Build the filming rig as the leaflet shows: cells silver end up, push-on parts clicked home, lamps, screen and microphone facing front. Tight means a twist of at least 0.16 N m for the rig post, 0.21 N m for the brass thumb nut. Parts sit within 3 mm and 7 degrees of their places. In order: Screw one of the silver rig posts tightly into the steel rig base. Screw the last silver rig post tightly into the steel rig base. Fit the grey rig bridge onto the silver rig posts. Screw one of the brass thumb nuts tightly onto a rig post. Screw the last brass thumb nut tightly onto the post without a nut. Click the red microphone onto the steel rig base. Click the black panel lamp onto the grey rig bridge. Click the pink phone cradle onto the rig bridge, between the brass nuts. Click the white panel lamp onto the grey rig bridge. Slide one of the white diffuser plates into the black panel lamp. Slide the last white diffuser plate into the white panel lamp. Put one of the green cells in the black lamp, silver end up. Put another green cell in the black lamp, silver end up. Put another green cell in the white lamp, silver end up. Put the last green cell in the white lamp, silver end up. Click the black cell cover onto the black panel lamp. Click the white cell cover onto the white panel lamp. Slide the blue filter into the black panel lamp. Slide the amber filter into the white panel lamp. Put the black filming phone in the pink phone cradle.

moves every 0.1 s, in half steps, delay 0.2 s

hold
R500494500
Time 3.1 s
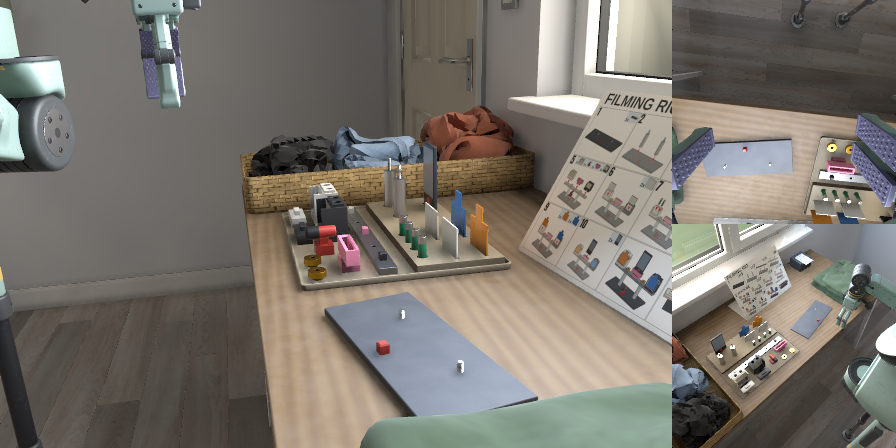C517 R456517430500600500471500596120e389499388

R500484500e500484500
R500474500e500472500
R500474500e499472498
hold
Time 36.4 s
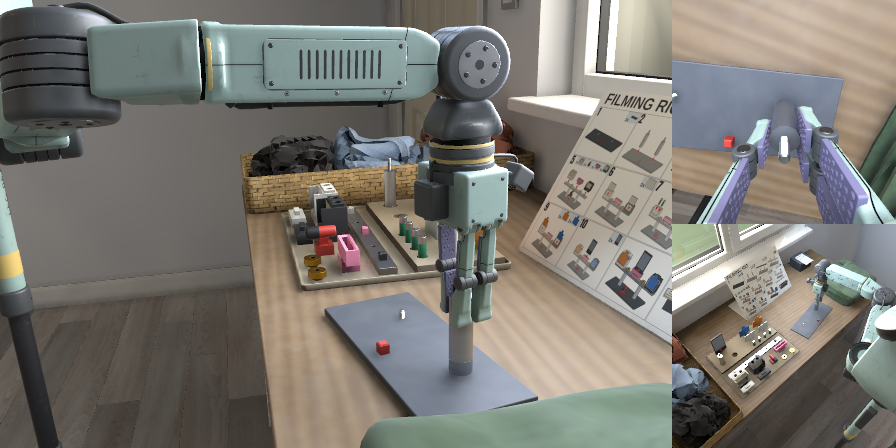C517 R535570403500600500525500403024e446505387

R504502499500610500500
R504502499500612500500
R503502498500612500500
R502502499500610500500
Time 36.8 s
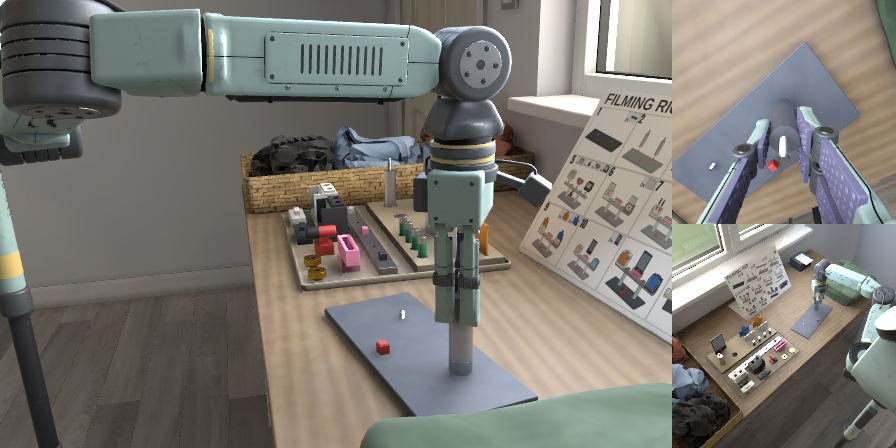C517 R535570404500600500445500416024e446503388

R502502499500608500500
R502502499500610500500
R502502499500610500500
R502502499500612500500
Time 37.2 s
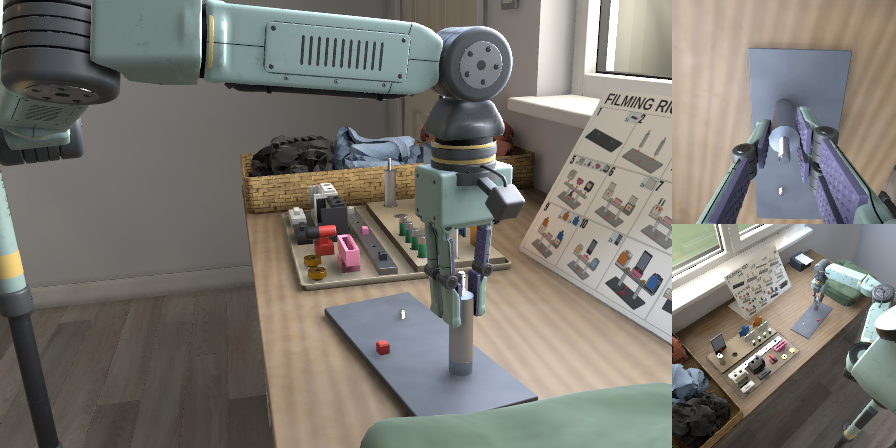C517 R535570404500600500402500482024e446499390

R502502499500610500500
R502502499500612500500
R500502500498604501500
R500502500498566501500
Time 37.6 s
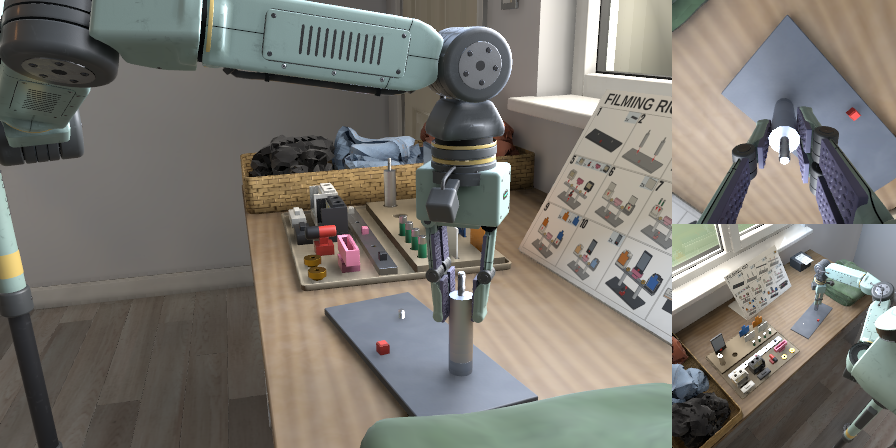C517 R535570404500600500427500569024e447494392

R500502500500522500500
hold
hold
R500502500500478500510
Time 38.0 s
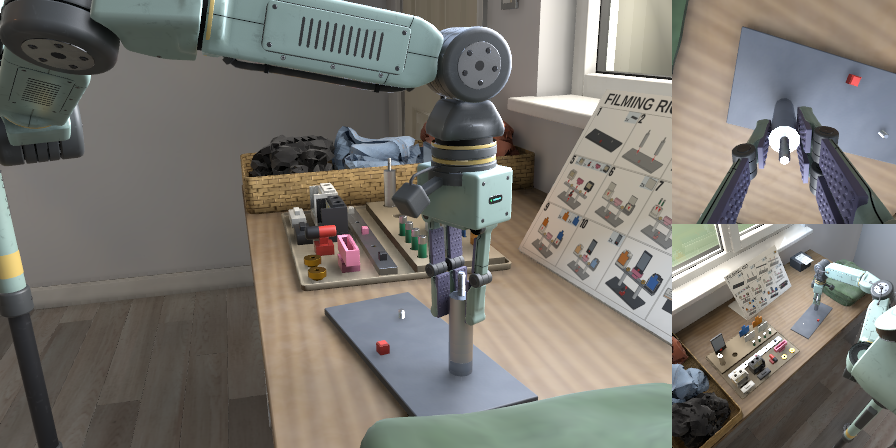C517 R535570403500600500442500581024e447492393

R500502500500452500509
R500502500500424500500
R500498500500404500500
R500500500500398500500
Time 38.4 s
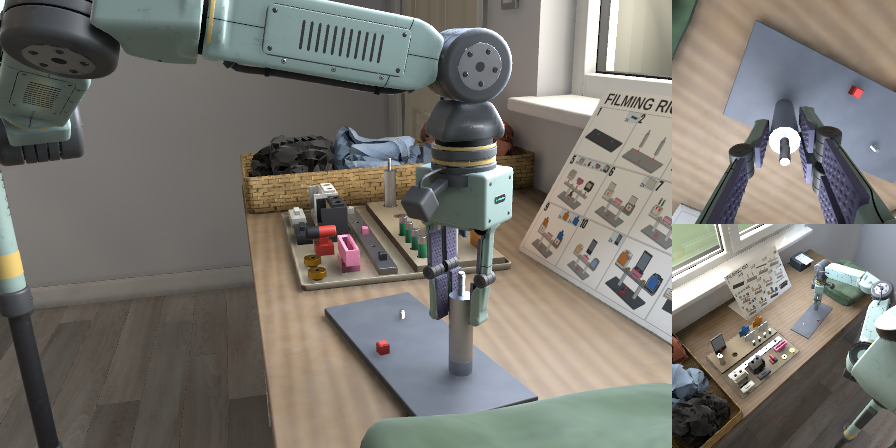C517 R535571404500600500418500558033e447494392

R500500500500396500500
R500500500500394500500
R500500500500396500500
R500500500500396500500
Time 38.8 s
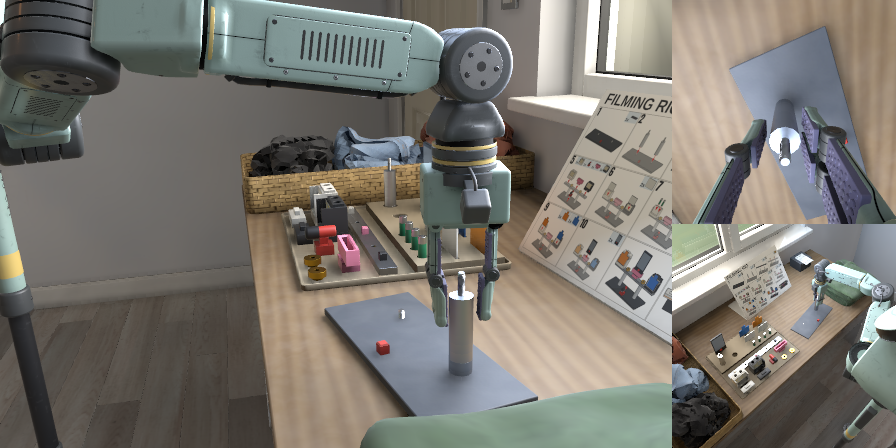C517 R535570403500600500403500475033e447498390

R500500500500392500500
R500500500500394500500
R500500500502394499500
R500500500500394500500
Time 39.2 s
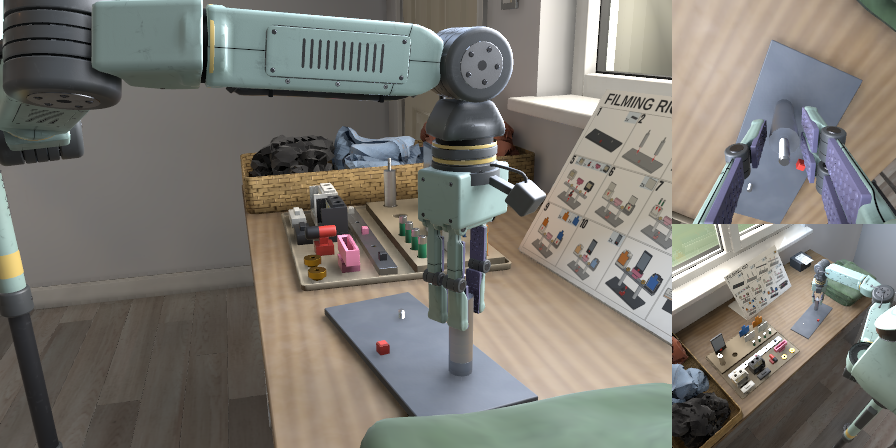C517 R535570404500600500449500414033e446502389

R500500500500394500500
R500502500500392500500
R500500500500394500500
R500500500500394500500
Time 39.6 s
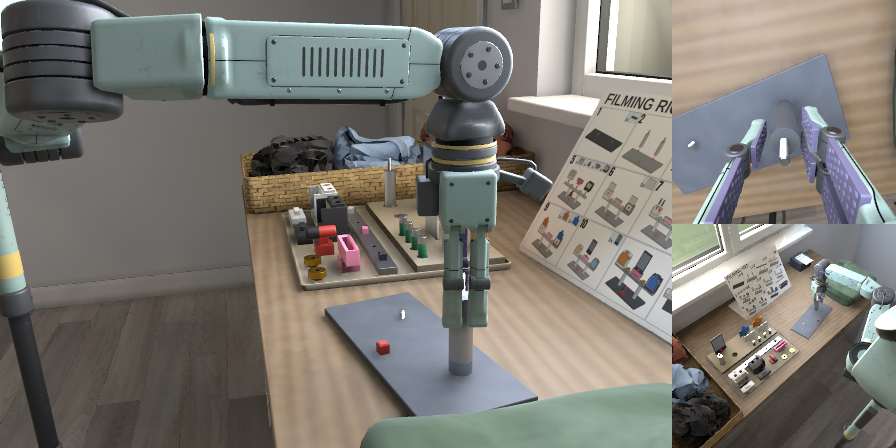C517 R535571403500600500516500401033e446505388

R500500500500396500500
R500500500500394500500
R500500500500396500500
R500502500500394500500
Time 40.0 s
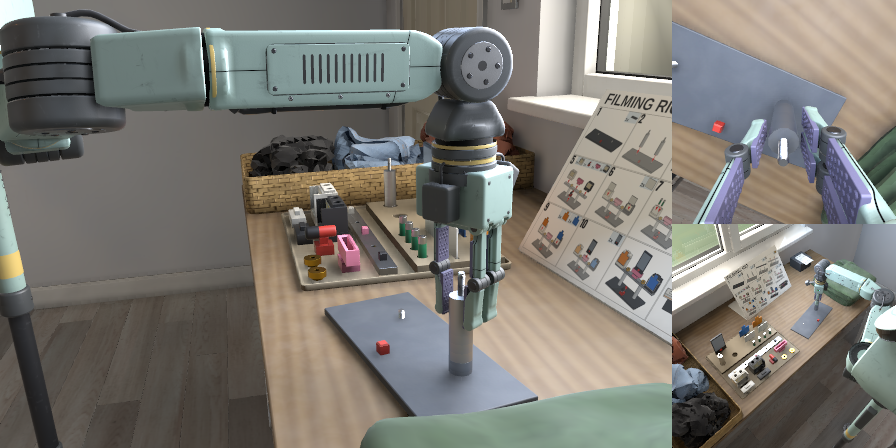C517 R535570404500600500586500450033e446508387

R500500500500394500500
R500500500500392500500
R500500500500394500500
R500500500500396500500
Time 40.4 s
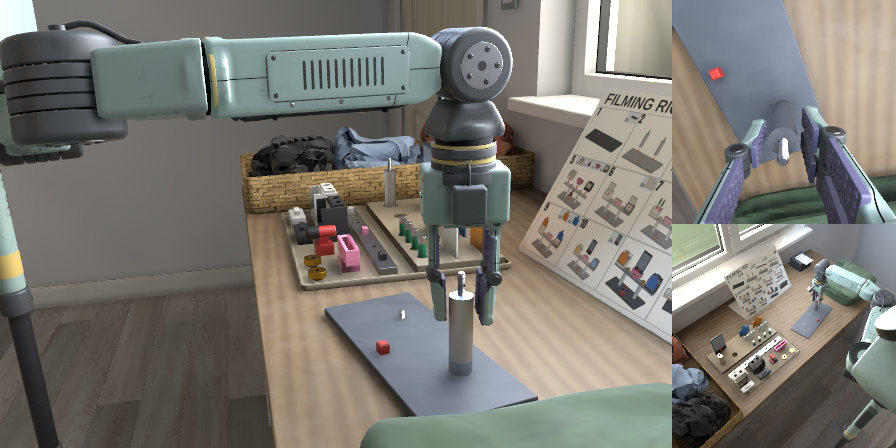C517 R535571404500600500597500526033e446510387

R500500500500394500500
R500500500500394500500
R502500499500402500500
R502500499500438500500
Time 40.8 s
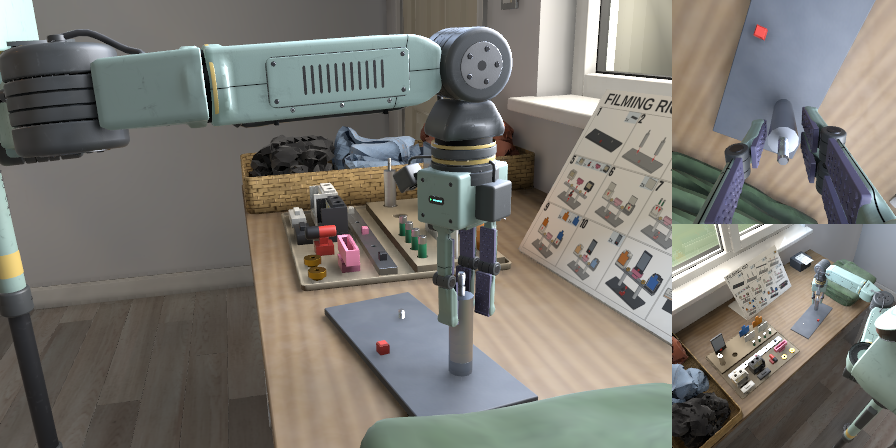C517 R535571404500600500559500581033e446512386

R500500500500478500500
hold
hold
R500500500500516500481
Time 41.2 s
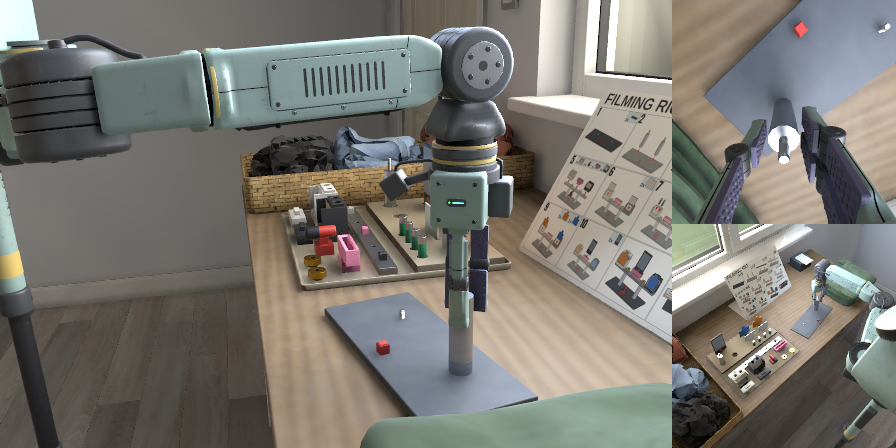C517 R535570403500600500534500594033e447513386

R500500500500538500500
R500500500500568500500
R500500500500592500500
R501500502500604500500
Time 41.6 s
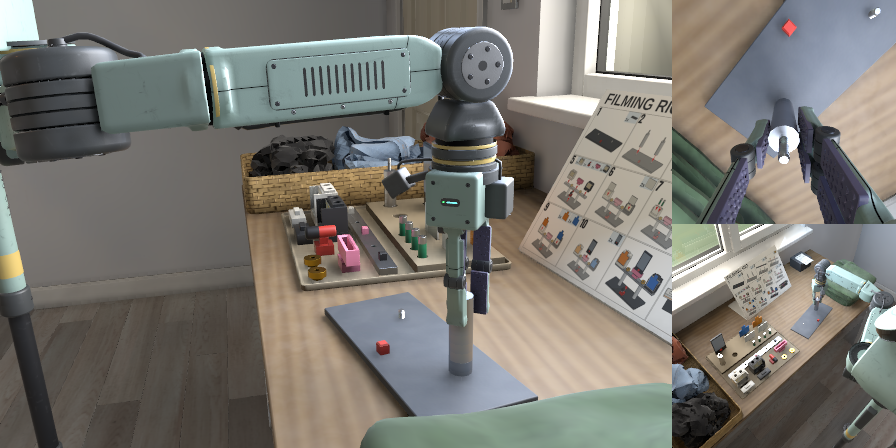C517 R535571403500600500558500581025e446512386

R501500502500606500500
R501500502500606500500
R501500502500606500500
R501500502500606500500
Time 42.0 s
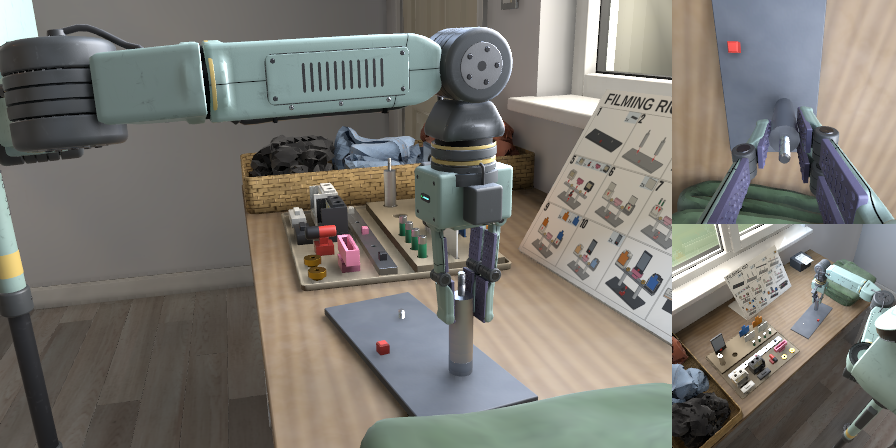C517 R535571403500600500599500516024e446510387

R502500503500608500500
R502500503500608500500
R504500502500606500500
R504500502500606500500
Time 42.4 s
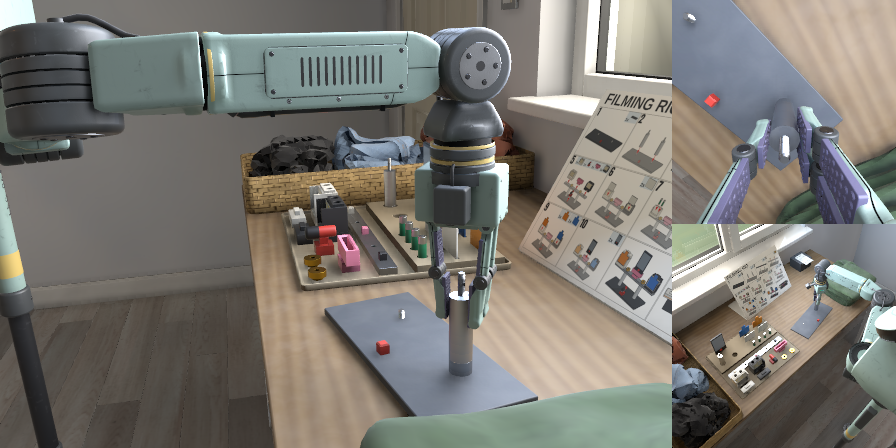C517 R535571403500600500574500433024e446508387

R504500502502606499500e501496502
R504500502502608499500
R504500499502606499500
R504500499500606500500
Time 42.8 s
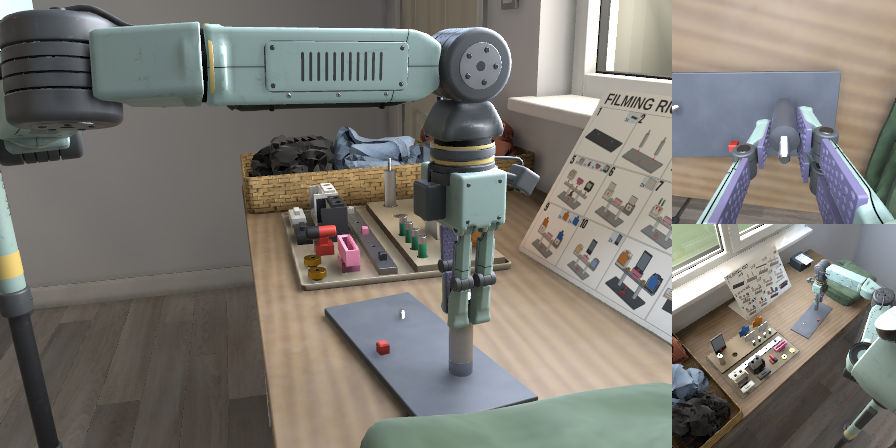C517 R535571403500600500514500401024e446506387

R504500499500608500500
R504500499499606498500
R504500499499606498500
R503500498499608498500
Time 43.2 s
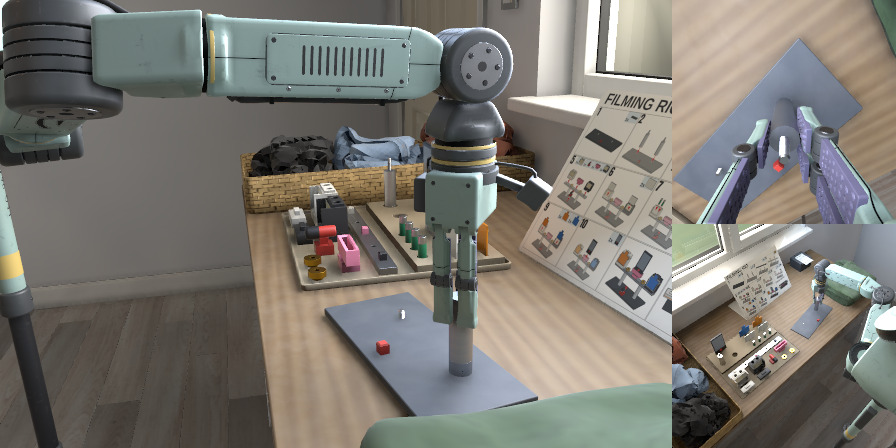C517 R535571404499600500440500420024e446503389

R502500499499604498500
R500500500500482500500
hold
hold
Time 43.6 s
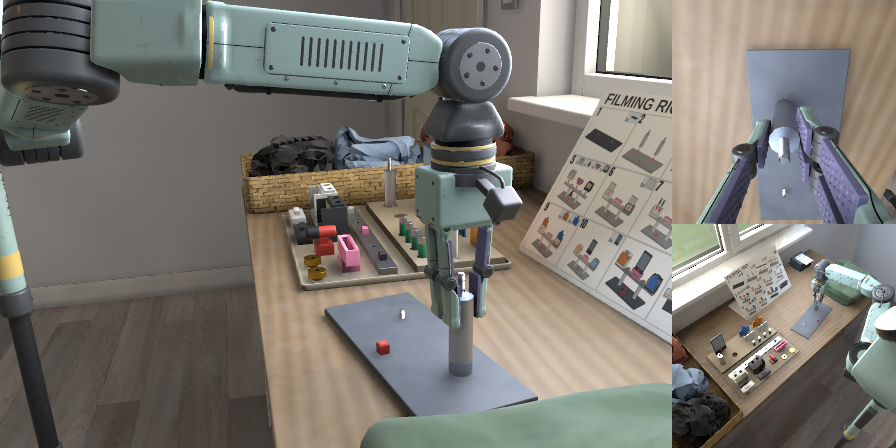C517 R535571403500600500411500454025e446501389

hold
hold
R500500500500522500500
R500500500500544500500
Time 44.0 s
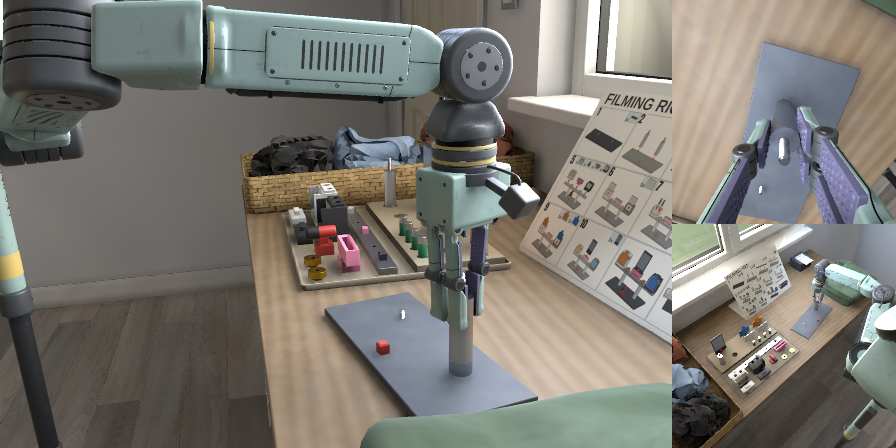C517 R535571403500600500418500443024e446501389

R500500500500552500500
R500500500500554500500
R500500500500556500500
R500500500500556500500
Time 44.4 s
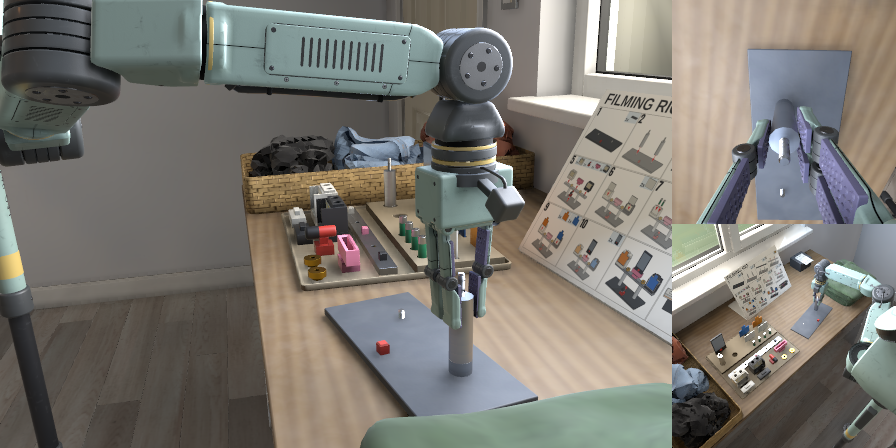C517 R535571403500600500402500479025e446500390

R500500500500556500500
R500500500500554500500
R500500500500534500500
R500500500
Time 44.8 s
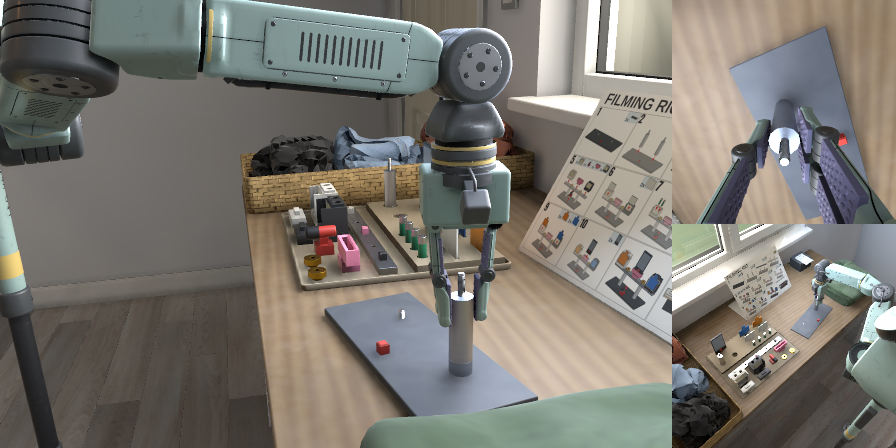C517 R535571403500600500401500513025e446497390

hold
hold
R500500500501502502513
hold
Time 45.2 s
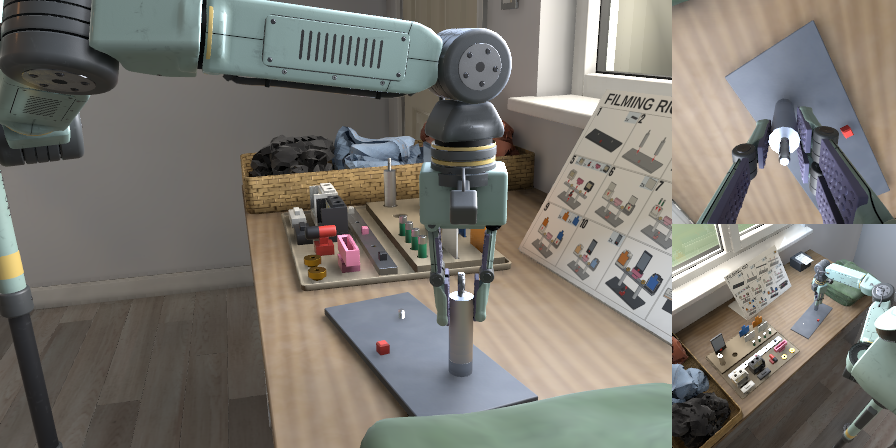C517 R535571403500600500402500518024e446497390

hold
hold
hold
hold
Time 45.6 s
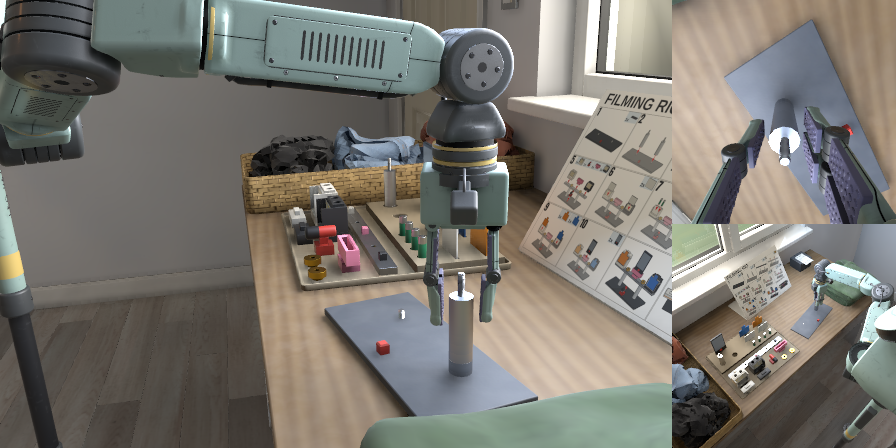C517 R535571404499600501402499518037e447497391

R500486500
R500460500
R499434503
R499420506500498500500e498486504
R499424530500486500500e501492504
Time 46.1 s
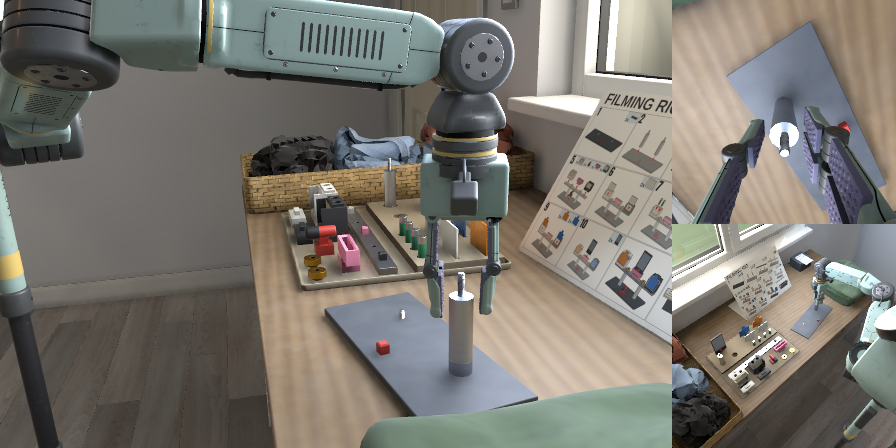C517 R535563404500600501402499518037e446494391

R497452567500468500500e511504505
R497476602498452501500e522514507
R494492620500444500500e528512512
R493498625500442500500e531504520
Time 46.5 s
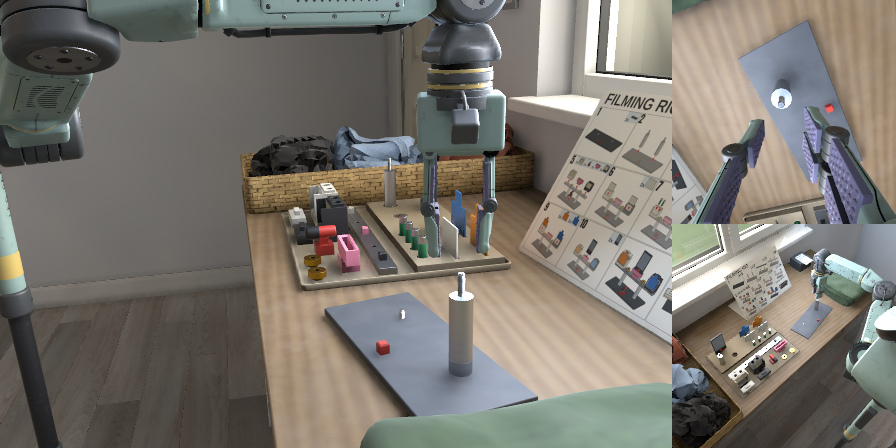C517 R535551417500600500400500497037e448494392

R493500628500442500500
R494500630501440502500
R495502624501442502500
R495502624502442499500
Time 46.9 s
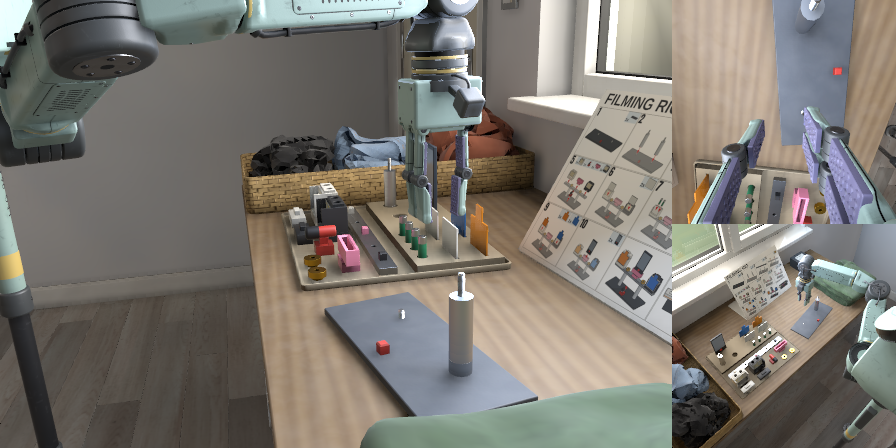C517 R533551441500600500408500460037e456495398

R493502628502440499500
R493500625501442502500
R495500627501442502500
R496502629502440499500
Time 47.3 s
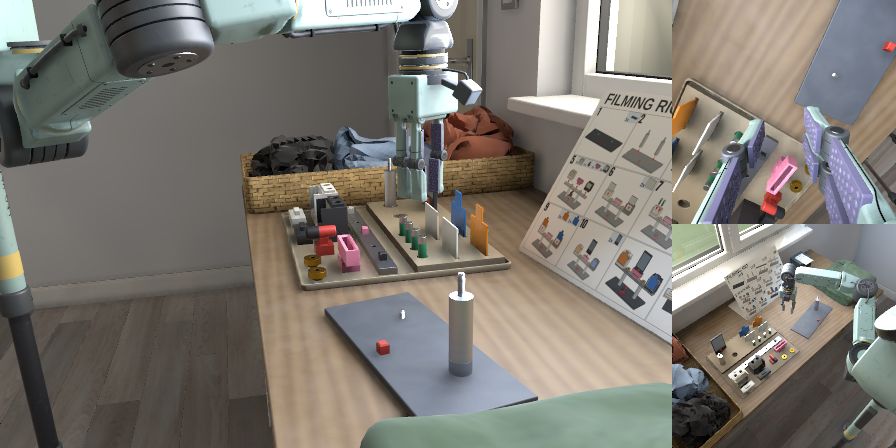C517 R532551468500600500434499425037e467495409

R493502628502440499500
R492500624502442499500
R493500625502442499500
R495502624502442499500
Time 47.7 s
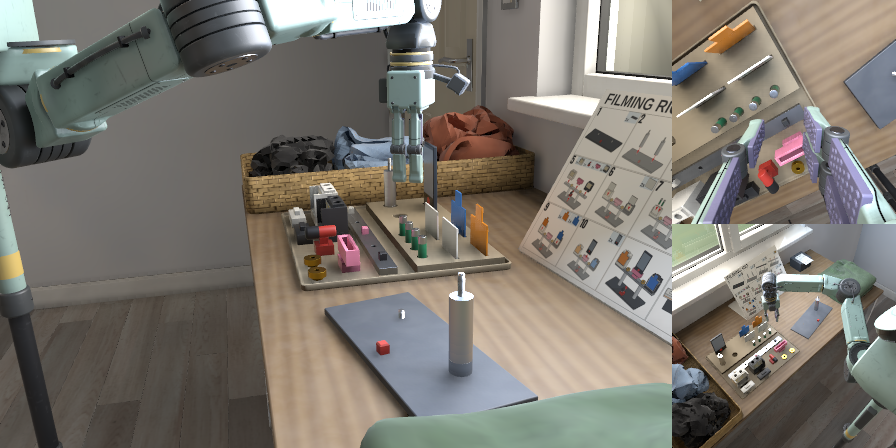C517 R531551495499600500474499404037e478497426

R495502624502442499500
R493502628502442499500
R493500628502442499500
R495500627502440499500
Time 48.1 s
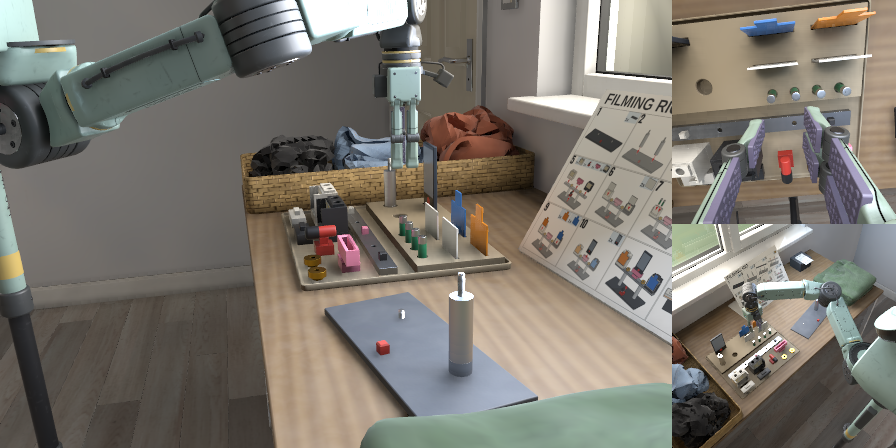C517 R529552522499600500517500401037e486499447

R495502627502440499500
R495504624502444499500
R495508624502444499500
R496518604502452499500
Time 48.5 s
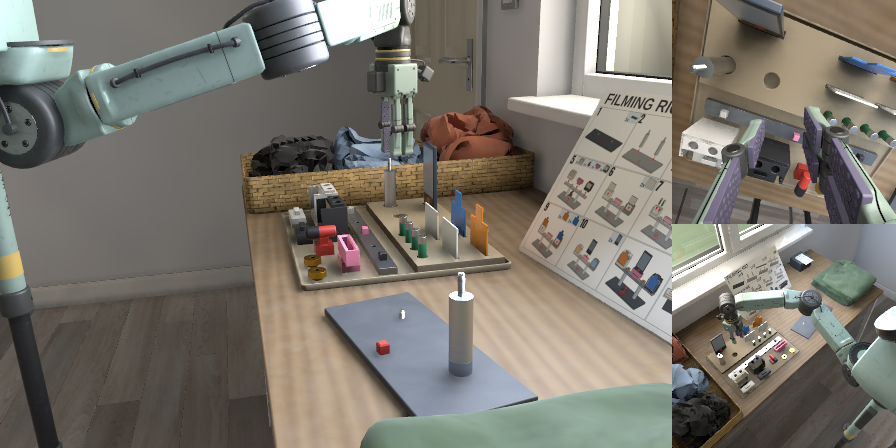C517 R528552554499600500562501422037e488502474

R499528576501464497500
R501526540501480497500
R501514516
hold
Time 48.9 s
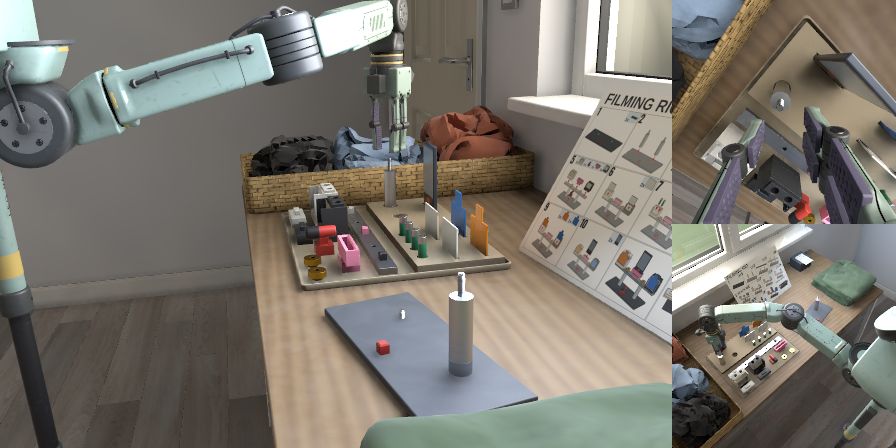C517 R527556570499600499581500441037e484506492

hold
R500500500502500499500
hold
R503508501
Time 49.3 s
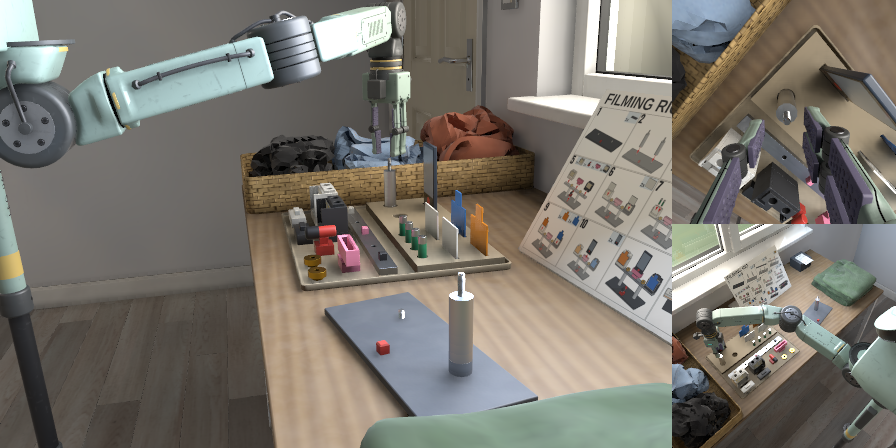C517 R527557571499600500582500442037e484507492

R504524499
R504542499
R502552499
R500552500
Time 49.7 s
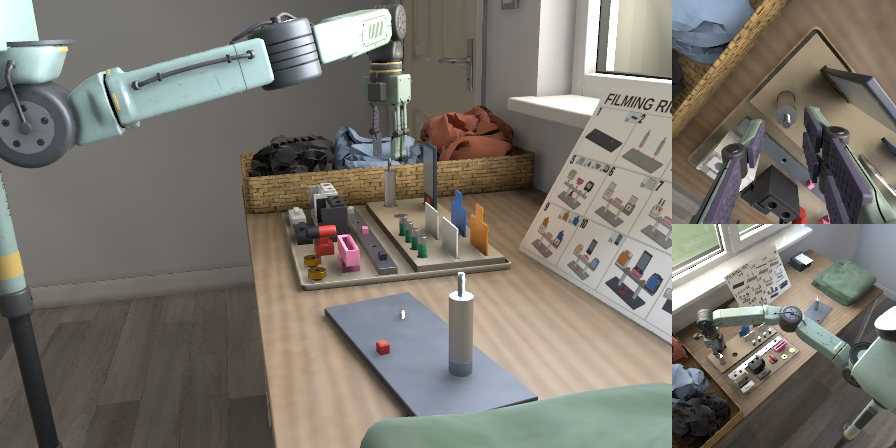C517 R527561571500600500582500443037e485509492

R500544500
R500532500
hold
hold
